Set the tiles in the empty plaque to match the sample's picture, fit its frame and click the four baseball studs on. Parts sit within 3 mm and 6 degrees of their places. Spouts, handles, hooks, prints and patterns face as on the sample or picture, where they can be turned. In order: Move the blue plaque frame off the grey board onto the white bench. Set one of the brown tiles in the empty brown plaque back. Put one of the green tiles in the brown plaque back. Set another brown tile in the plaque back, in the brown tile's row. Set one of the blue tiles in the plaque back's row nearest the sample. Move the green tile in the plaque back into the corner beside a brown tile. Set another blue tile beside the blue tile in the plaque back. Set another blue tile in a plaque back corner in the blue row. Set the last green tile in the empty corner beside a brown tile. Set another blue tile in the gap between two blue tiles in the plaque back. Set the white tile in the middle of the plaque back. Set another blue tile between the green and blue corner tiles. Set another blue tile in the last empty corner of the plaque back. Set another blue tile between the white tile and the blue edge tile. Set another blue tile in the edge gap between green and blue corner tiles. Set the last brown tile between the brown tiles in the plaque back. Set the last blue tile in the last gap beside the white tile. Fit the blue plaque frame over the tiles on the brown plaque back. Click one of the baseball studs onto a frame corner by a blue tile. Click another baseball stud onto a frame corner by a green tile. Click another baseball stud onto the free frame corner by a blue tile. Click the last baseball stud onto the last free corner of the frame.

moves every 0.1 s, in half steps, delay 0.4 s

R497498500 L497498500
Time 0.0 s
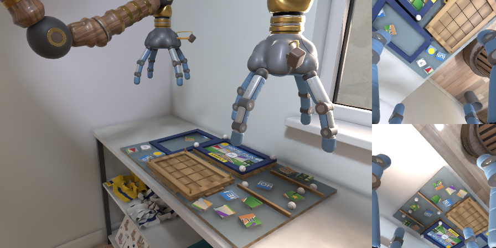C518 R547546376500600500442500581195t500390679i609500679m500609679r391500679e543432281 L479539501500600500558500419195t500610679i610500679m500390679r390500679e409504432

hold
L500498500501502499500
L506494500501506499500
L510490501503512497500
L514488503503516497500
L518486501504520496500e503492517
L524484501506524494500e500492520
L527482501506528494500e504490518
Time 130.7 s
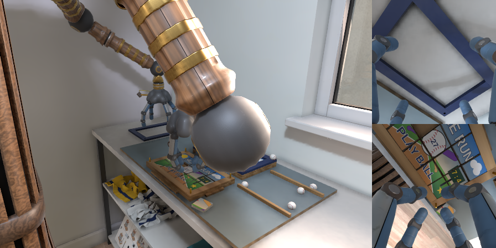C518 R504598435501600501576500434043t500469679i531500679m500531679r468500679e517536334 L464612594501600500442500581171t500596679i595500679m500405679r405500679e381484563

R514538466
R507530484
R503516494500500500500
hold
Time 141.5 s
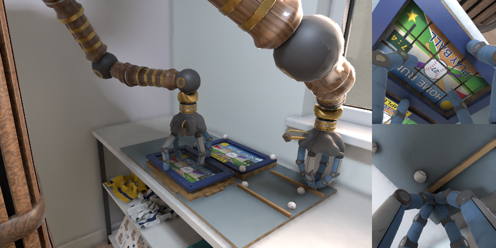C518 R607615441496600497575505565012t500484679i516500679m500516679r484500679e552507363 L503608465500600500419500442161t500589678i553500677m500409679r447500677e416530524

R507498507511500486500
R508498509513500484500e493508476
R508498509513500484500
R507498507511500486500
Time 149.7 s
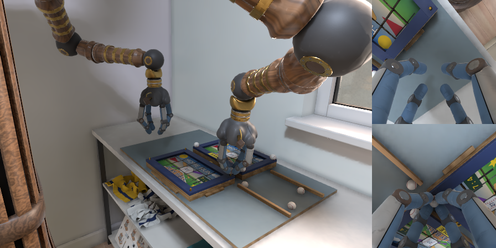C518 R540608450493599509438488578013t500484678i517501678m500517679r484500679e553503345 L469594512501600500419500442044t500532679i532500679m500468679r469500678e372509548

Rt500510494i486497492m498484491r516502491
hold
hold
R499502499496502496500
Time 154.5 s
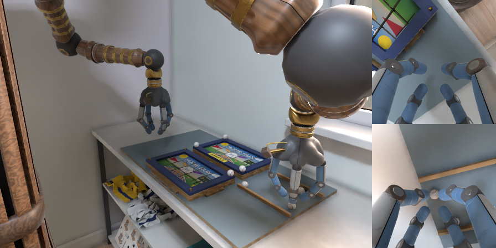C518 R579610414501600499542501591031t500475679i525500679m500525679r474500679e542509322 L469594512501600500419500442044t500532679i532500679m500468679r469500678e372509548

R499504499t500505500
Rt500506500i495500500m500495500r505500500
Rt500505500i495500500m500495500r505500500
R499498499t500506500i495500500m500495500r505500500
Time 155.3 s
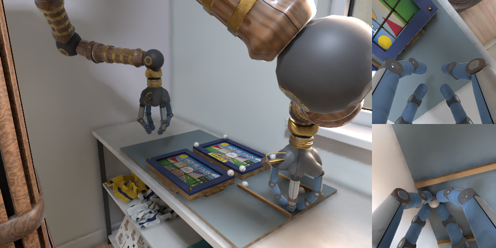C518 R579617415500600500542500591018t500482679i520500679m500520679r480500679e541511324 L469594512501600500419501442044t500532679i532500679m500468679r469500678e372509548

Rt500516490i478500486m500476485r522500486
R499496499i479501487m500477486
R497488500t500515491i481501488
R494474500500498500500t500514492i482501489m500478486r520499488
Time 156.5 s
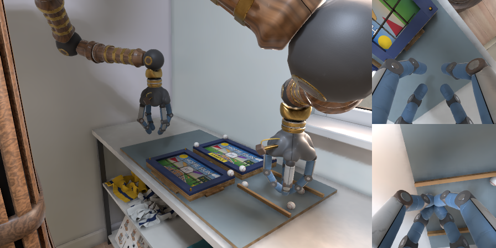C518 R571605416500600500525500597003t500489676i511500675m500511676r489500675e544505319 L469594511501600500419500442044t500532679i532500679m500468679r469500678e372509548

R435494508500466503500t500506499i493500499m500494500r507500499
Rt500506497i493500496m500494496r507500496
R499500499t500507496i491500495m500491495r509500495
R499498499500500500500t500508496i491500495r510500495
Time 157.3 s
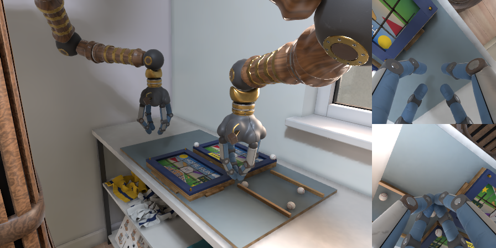C518 R540597421500600500462500592002t500490680i511500680m500512680r489501680e550497321 L469594512501600500419500442044t500532679i532500679m500468679r469500678e372509548

R574502486500550500500t500504497i494500497m499494497r506500496
R586508485500554500500t500494499i502500498m499502498r497500498
R593516486500556497500t500486499i513500500m500512499r486500500
R591524486500556497500t500490497i517500500m500516500r483500500
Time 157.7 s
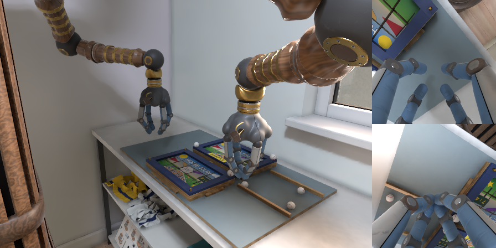C518 R545595420500600500472500596002t500490681i511501680m500512680r489501681e549497319 L469594512501600500419500442044t500532679i532500679m500468679r469500678e372509548

R578534488499548499500t500489499i513500500m500512500r488500500
R562544489500536497500
R541546493500524497500i501500499e494520520
R517538497i499499500r500499500e500512517
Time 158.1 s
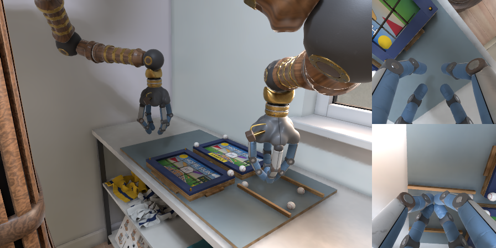C518 R564597417500600500512500599009t500485680i514501679m500514679r486501679e545502317 L469594512501600500419501442044t500532679i532500679m500468679r469500678e372509548

R506522500
R500508500
hold
Rr501500499
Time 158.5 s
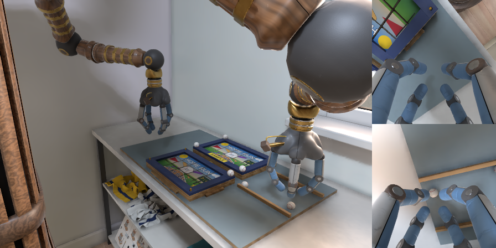C518 R578607415499600499541501591032t500475678i526501679m500526679r474501679e543507321 L469594512501600500419500442044t500532679i532500679m500468679r469500678e372509548

hold
R497508500
R497526500501500499500
R497534503
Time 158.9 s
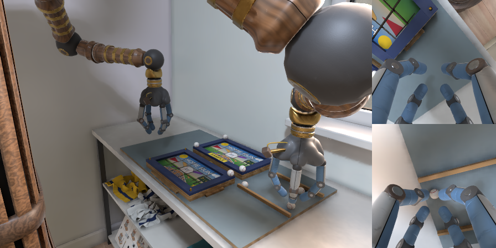C518 R579610415500600499541501591032t500474679i525500679m500526679r474500679e543508322 L469594512501600500419501442044t500532679i532500679m500468679r469500678e372509548

R499530501
R499520499t500504500i494500499m500495500r504500500
R497508500
R497502500t500504500i494500500m500495500r504500500
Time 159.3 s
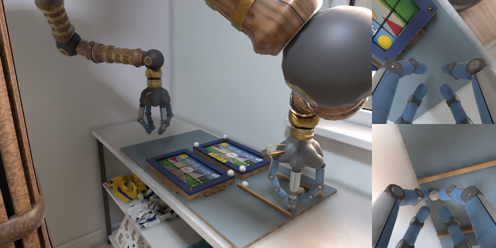C518 R579613415500600500541500591032t500474679i525500679m500526679r475500678e542509323 L469594512501600500419500442044t500532679i532500679m500468679r469500678e372509548

Rt500504500i495500500m500494500r505500500
R499498499t500504500i495500500m500495500
Rt500504500i495500500m500494500r505500500
Rt500501500i498500499m500498499r501500499
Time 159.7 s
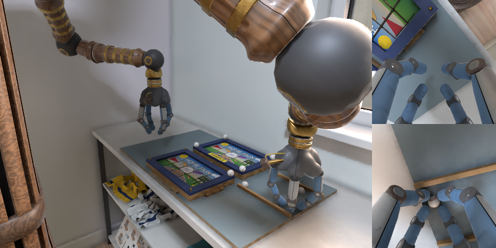C518 R579618415500600500541500591027t500477679i522500679m500523679r477500679e541512324 L469594512501600500419500442044t500532679i532500679m500468679r469500678e372509548

Rt500505497i491500495m500491495r509500495
Rt500511493i483500489m500483489r517500490
Rt500515491i477500486m500478486r523500487
Rt500514492r522500487
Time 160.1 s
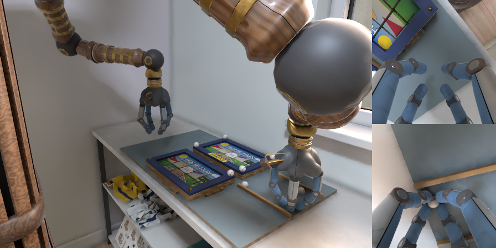C518 R579618415501600500541500591018t500481679i518500680m500519680r480500679e541512324 L469594512501600500419500442044t500532679i532500679m500468679r469500678e372509548

Ri479501487
hold
R499496499
R499494499
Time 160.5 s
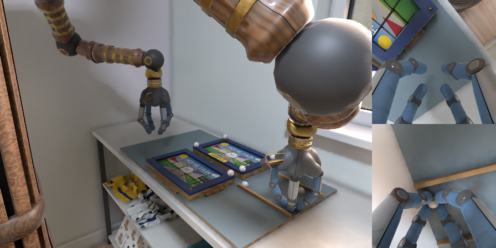C518 R579618415501600500541500591015t500482678i516499678m499517678r482500678e541512324 L469594512501600500419500442044t500532679i532500679m500468679r469500678e372509548

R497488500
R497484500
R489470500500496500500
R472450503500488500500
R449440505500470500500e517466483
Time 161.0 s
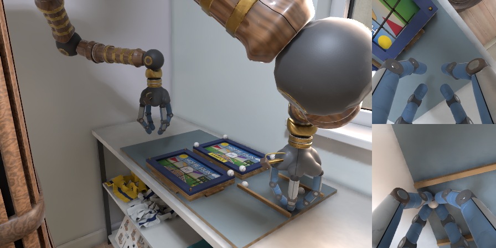C518 R579617415501600500541500591015t500482678i516499678m499517678r482500678e541512324 L469594512501600500419500442044t500532679i532500679m500468679r469500678e372509548

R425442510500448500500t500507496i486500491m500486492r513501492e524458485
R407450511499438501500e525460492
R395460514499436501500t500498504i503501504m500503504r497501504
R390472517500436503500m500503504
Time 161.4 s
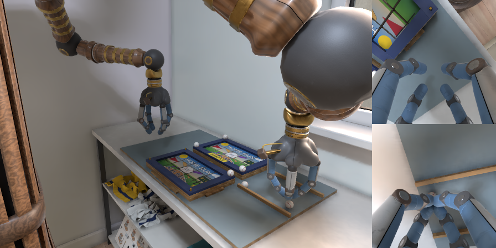C518 R575609416501600500534499594002t500488675i510500675m500510674r489499674e541509321 L469594512501600500419500442044t500532679i532500679m500468679r469500678e372509548

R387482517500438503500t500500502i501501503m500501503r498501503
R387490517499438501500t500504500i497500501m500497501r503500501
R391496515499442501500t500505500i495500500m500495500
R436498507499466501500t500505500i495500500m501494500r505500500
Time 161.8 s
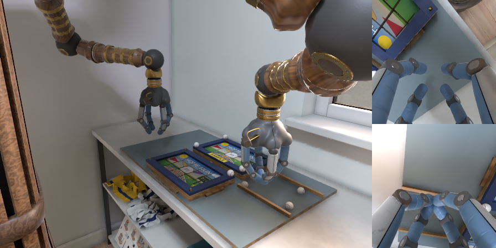C518 R554599419501600501488500599006t500486677i511500677m500512677r487499677e546501318 L469594512501600500419500442044t500532679i532500679m500468679r469500678e372509548

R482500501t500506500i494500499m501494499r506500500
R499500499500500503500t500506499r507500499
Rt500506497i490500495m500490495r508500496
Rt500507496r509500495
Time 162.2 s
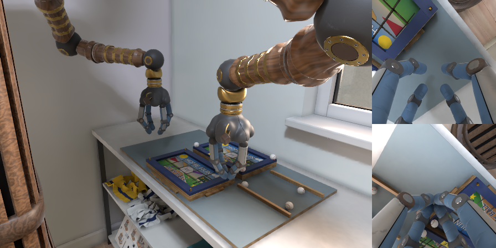C518 R530597422501600500447500585005t500488680i512500680m500512680r487500680e551497323 L469594512501600500419500442044t500532679i532500679m500468679r469500678e372509548

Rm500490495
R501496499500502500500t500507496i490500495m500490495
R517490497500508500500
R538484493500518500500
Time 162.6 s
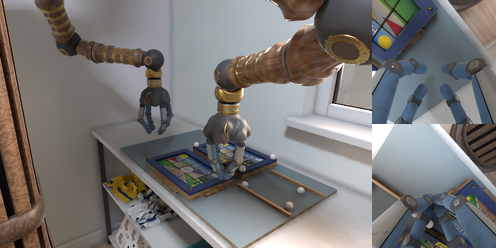C518 R530597422500600500446500584003t500489681i511500681m500511681r489500681e551497324 L469594512501600500419500442044t500532679i532500679m500468679r469500678e372509548

R564486487500532500500i491500495r508501496
R585492486500542500500t500506497m500491495
R602502483500546500500t500500498i498501497m500497497r502500497
R610512481500548500500t500491499i509501498m499508498r493500498
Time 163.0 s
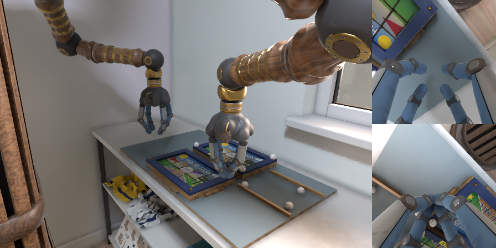C518 R533596422500600500450500586002t500490680i511501681m500511681r489500681e551497324 L469594512501600500419500442044t500532679i532500679m500468679r469500678e372509548

R613522481500550500500t500486499i515501499m499518501r487500498
R605534483499548499500t500486501i513501499m499514499
R585546486499540499500t500493499i509500500m500508499
R561552490500528497500t500498499
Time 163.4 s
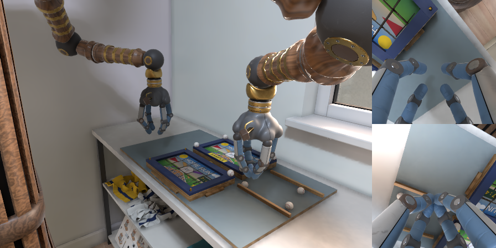C518 R553595419499600500480500598004t500488680i511501680m500512681r488500680e549497319 L469594512501600500419501442044t500532679i532500679m500468679r469500678e372509548

R533546496i501499500e496518518
R511534497m501500500e500510514
R501516499t500501500i499499500
R497504500501500499500
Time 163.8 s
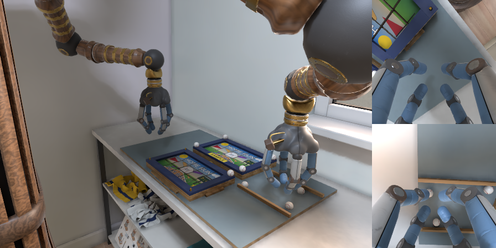C518 R575604415498600499513501599030t500475679i524501679m499525679r476500678e546502320 L469594512501600500419500442044t500532679i532500679m500468679r469500678e372509548

R497498500
Rm500499500
R499502499t500499500m501500500
R497518500500500497500t500502499i495500498m500495498r505500498
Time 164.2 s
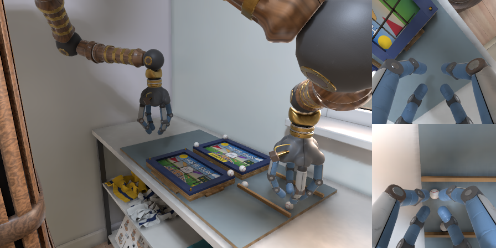C518 R578610415499600499516501599030t500475678i525500679m500525679r475500679e546504322 L469594512501600500419500442044t500532679i532500679m500468679r469500678e372509548

R496532501t500499500i500499500m501500500r500499500
R496532501t500503499i495500498m500495498r505500498
R497524500t500501501i500500501m500500501r500500501
R497514500t500503501i497500501m500497501r503500501
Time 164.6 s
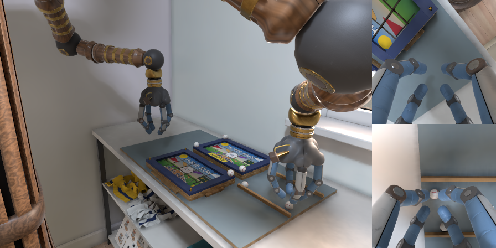C518 R578611415499600500516500599029t500476678i524500679m500524679r475500679e545505322 L469594512501600500419500442044t500532679i532500679m500468679r469500678e372509548

R499504499t500503501
R499500499t500505500i496500500m500496500r504500500
Rt500505500i495500500m500495500r505500500
Rt500501500i498500500m500498500r505500500
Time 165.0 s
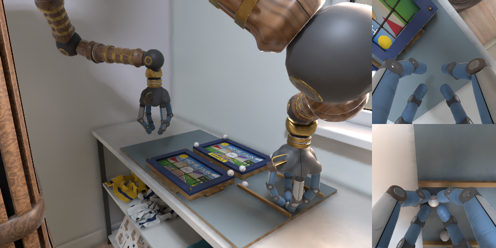C518 R578618415500600500516500599024t500478678i521500678m500522678r478500678e544508324 L469594512501600500419500442044t500532679i532500679m500468679r469500678e372509548

Rt500504498i494500497m500494497r506500497
Rt500510494i486500491m500486491r513500491
Rt500515490i479500486m500479486r521500486
R499496499t500515491i479500487m500479487
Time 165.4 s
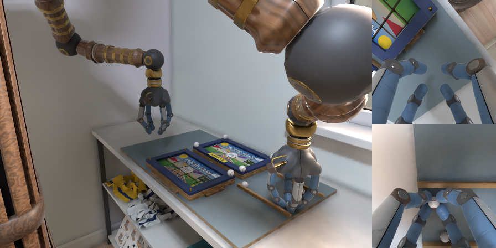C518 R578618415500600500516500599018t500481680i519500680m500519680r481500680e544508324 L469594512501600500419501442044t500532679i532500679m500468679r469500678e372509548

R499494499m500480488
R499490499i480499488r520501488
R499490499
hold
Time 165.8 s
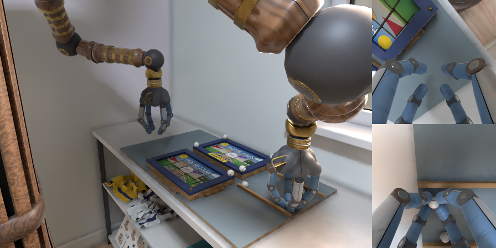C518 R578618415500600500516500599015t500482678i517500678m500517678r482499678e544508324 L469594512501600500419500442044t500532679i532500679m500468679r469500678e372509548

hold
R499496501
R497486500
R492474500500498500500
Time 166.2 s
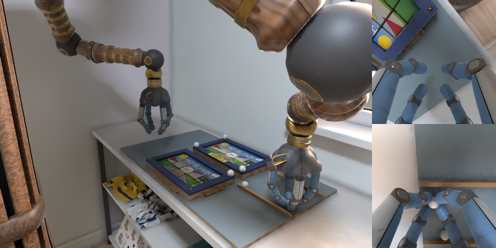C518 R578617415500600500516500599015t500483678i517501678m500517678r482499678e544508324 L469594512501600500419500442044t500532679i532500679m500468679r469500678e372509548

R479458501500490500500e511478492
R462444504500480500500e517468489
R438442508500460500500
R415448514500440500500
R402458515499434501500
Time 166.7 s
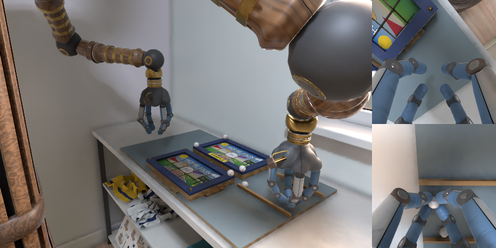C518 R577614415500600500516500599015t500483678i517501678m500517678r482499678e544507323 L469594512501600500419500442044t500532679i532500679m500468679r469500678e372509548

R394468515499434501500i480498488
R388480515499436501500
R388488515499438501500e527478533
R388494515499438501500
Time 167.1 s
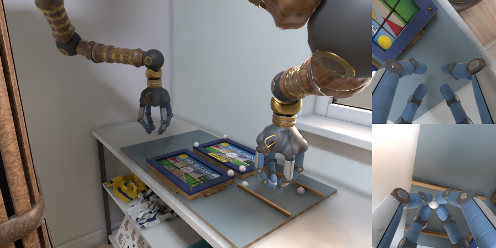C518 R564602417501600500486500599015t500483678i517501678m500517678r482499678e548499319 L469594511501600500419500442044t500532679i532500679m500468679r469500678e372509548

R388500515499438501500
R388510515500434503500
R395518514500434503500
R411526512499446501500
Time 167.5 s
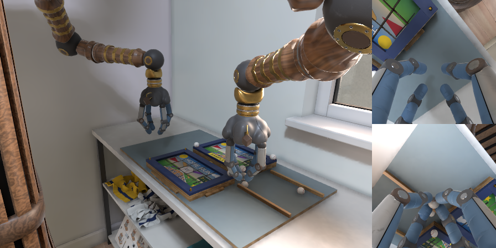C518 R540597421501600500440501580015t500482678i517500678m500517678r482499678e553493323 L469594512501600500419500442044t500532679i532500679m500468679r469500678e372509548

R428532510500460500500
R452534505501478501500i480497488r520502488
R476530501
R492516497
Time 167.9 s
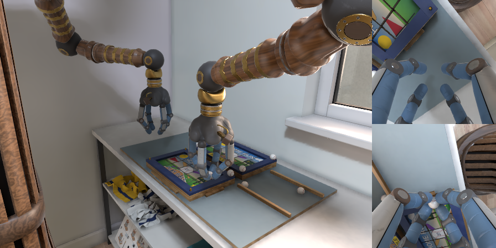C518 R516599424501600500409501541015t500482678i517500678m500517678r482499678e558492336 L469594512501600500419500442044t500532679i532500679m500468679r469500678e372509548

hold
hold
hold
R499502499
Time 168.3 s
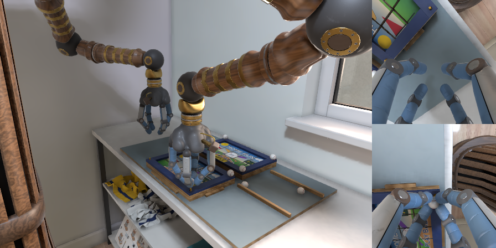C518 R505606426501600500403501523015t500482678i517500678m500517678r483500678e557497345 L469594512501600500419500442044t500532679i532500679m500468679r469500678e372509548

R499504499500502500500
R499506499
R500508497
R500508497
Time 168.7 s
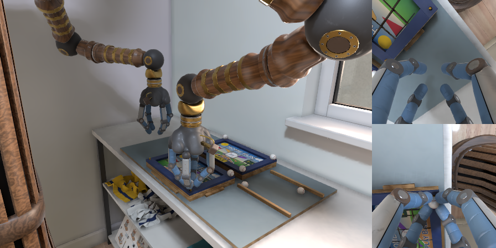C518 R505607426500600500403500523015t500482678i517500678m500517678r483500678e557497345 L469594512501600500419500442044t500532679i532500679m500468679r469500678e372509548

R500506497
R499506499
R499506499
hold
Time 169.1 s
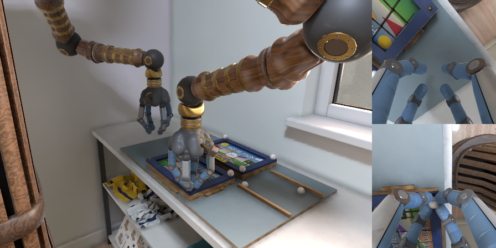C518 R505609426500600500403500524015t500482678i517500678m500517678r483500678e556498345 L469594512501600500419500442044t500532679i532500679m500468679r469500678e372509548

hold
hold
R499500499t500507497i490499495m499490495r511501495
Rt500501500i499500500m500499500r501500500
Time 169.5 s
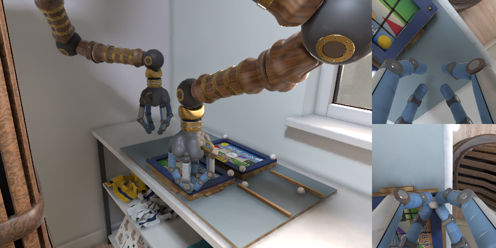C518 R505610426500600500403500524015t500482678i517500678m500517678r483500678e556499345 L469594512501600500419500442044t500532679i532500679m500468679r469500678e372509548

R499496499500498500500t500499500i501500500m500501500r499500500
R499494499t500502499i497500499m500498499r503500499
R499496499500500500500t500508496i488500494m500488494r512501494
Rt500514493i480500489m499480489r520501489
Rt500515492i478500487m499478487r522501487
hold
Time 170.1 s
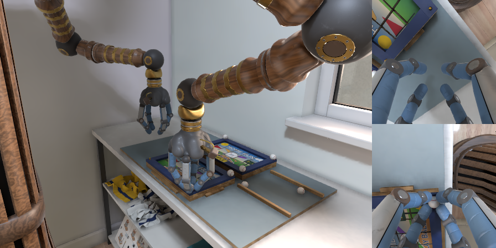C518 R505610426500600500403500523019t500481679i519500679m500519679r481500679e556499345 L469594512501600500419500442044t500532679i532500679m500468679r469500678e372509548

Rt500514492i479499487
R499500499
R499504499
R499508499
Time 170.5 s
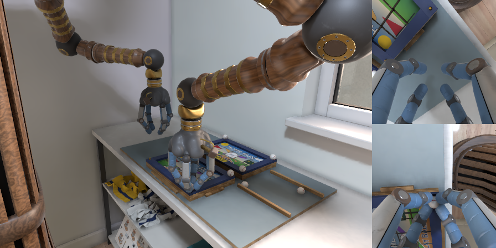C518 R505610426500600500403500523015t500483678i517501678m500517678r483499678e556498345 L469594512501600500419500442044t500532679i532500679m500468679r469500678e372509548

R499514499
R499520499
hold
Rt500511494i484499491m500485491r516501491
R499506499t500504498i494500497m500495497r506500497
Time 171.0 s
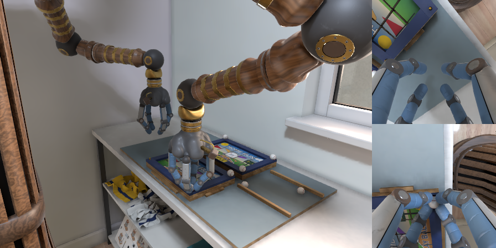C518 R505610426500600500403500523015t500483678i517501678m500517678r483499678e556499345 L469594512501600500419500442044t500532679i532500679m500468679r469500678e372509548

R499496499t500499500i501500500m500501500r499500500
R499494499t500499500i501500500m500501500r499500500
R499492499t500498500i501500500m500501500r498500500
R499486499t500498500i501500500m500502500r498500500
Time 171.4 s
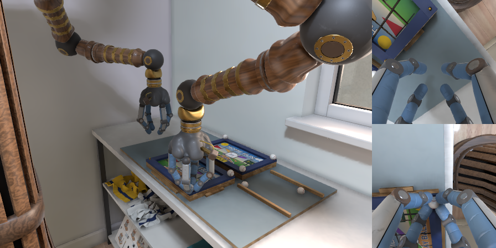C518 R505611426500600500403500523015t500483678i517501678m501517678r483499678e556499345 L469594512501600500419501442044t500532679i532500679m500468679r469500678e372509548

R499482499t500496500i504500500m500504500r496500500
R499476499r496500500
R501470499t500497500i504499500r496501500
R511466500m499502500
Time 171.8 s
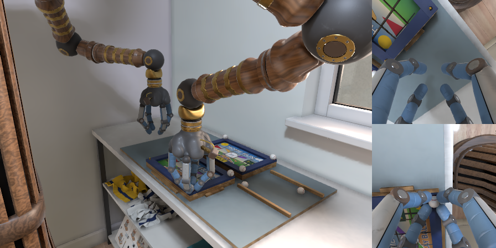C518 R505610426500600500403500523019t500481679i519501679m501519678r481499678e556499345 L469594512501600500419500442044t500532679i532500679m500468679r469500678e372509548

R528466503
R555470504500498500500t500499500i501500500m499501500
R582474506
R600478507500498500500m500501500
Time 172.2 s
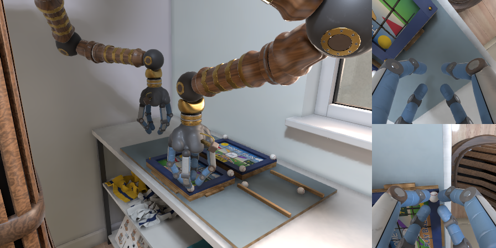C518 R505605426500600500403500523027t500477679i523501679m501523678r477499678e557496345 L469594512501600500419500442044t500532679i532500679m500468679r469500678e372509548

R613484509500496500500m500501500
R617490510m500501500
R617494510501498499500m500500501
R616498512501498499500
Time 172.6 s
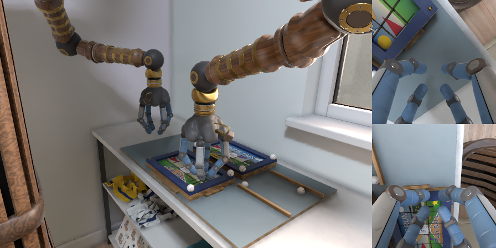C518 R517598427500600500403500522029t500475679i524500678m500524678r476500678e561487342 L469594512501600500419501442044t500532679i532500679m500468679r469500678e372509548

R617504510501498499500
R617508510501498499500
R616512509501498499500
R615518510500496497500
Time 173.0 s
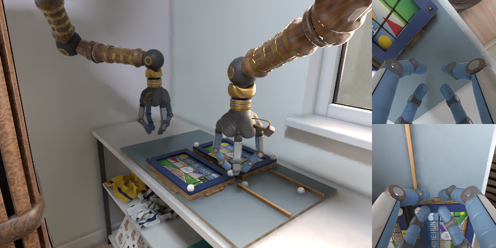C518 R543596430500600500402500520030t500475679i524500679m500525678r476500678e565477340 L469594512501600500419500442044t500532679i532500679m500468679r469500678e372509548

R609526510
R593534509503498497500
R572542507e496528535
R542540503
